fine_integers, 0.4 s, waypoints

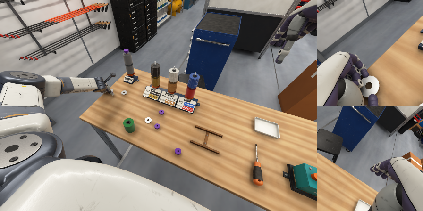R 611 -134 455, 0 0 -100, 100 0 0, 96, tips 15 -12 123, 21 106 124, 4 106 125, -13 107 122, -28 104 102. L 564 623 -3, 28 -13 -95, -41 -91 0, 21, tips 16 -21 106, 17 -70 107, 6 -44 73, -10 -40 65, -21 -39 59. Base. Head 25 51. Camera 119 33 645, 57 27 -78, 43 -90 0
61050,-13438,45519,22219,22206,-1,9600,1492,-1201,12307,2112,10564,12424,394,10633,12532,-1256,10668,12163,-2815,10436,10223,56414,62338,-319,29694,-6340,4701,2071,1622,-2119,10618,1693,-7001,10709,613,-4378,7272,-979,-4047,6517,-2117,-3913,5883,0,0,0,4411,8882

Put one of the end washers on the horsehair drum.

61037,-13441,45521,22221,22204,-1,9600,1492,-1201,12307,2112,10562,12425,393,10631,12533,-1256,10666,12164,-2815,10434,10224,56575,61968,1046,29663,-6376,4944,511,1707,-2804,10484,1791,-6458,10567,613,-4377,6887,-977,-4044,6109,-2011,-4013,5466,0,0,0,4411,8882
